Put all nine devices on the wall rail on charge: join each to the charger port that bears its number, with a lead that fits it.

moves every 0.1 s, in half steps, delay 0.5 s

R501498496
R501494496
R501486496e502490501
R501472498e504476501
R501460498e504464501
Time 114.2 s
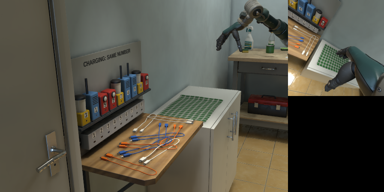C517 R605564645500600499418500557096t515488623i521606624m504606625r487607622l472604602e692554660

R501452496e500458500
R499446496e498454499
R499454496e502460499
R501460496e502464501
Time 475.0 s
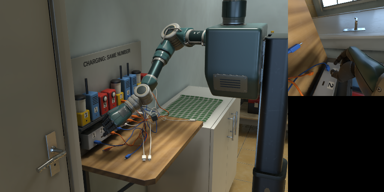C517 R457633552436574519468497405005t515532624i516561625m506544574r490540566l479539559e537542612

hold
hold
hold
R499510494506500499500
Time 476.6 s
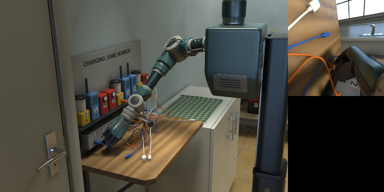C517 R456653558439578516482506402009t515530625i515563625m506543575r490540566l479539560e536556609

Ri500499499
R500500497
Rt500506500i501493500
Ri500496500
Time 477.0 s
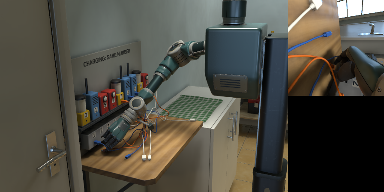C517 R456655558437576515480503402009t515530625i515565626m506543575r490540566l479539560e539561610

Rt500506500i501495500
Ri500495500
Rt501510497i502489497m500500498r500500499l500500499
Rt502520493i504479492m500500497r500500497l500500498
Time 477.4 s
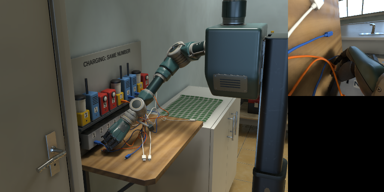C517 R456655558436576516479503402009t515530625i515563625m506543575r490540566l479539560e540562610

Rt503528488i505472487m500500497l501500497
Rm500500497r500500497
Rm500500497r500500497l501501497
Rm500500497r500500497
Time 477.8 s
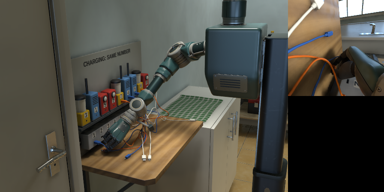C517 R456655557436576516479503402002t515535625i516559626m506543575r490540566l479539559e540563610

Rm500500497r500500497l500500498
Rm500500497r500500497l500500498
hold
Rm500500497r500501497l500501498
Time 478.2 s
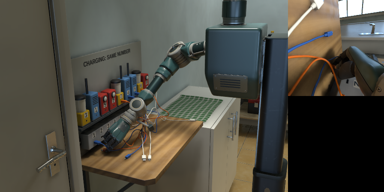C517 R456655557436575516479503402000t514537624i517557626m506543571r490540563l479539557e540563610

hold
Re498500499
Rm500501498r499501499l500501499e494494498
Re492492497
Re492492497
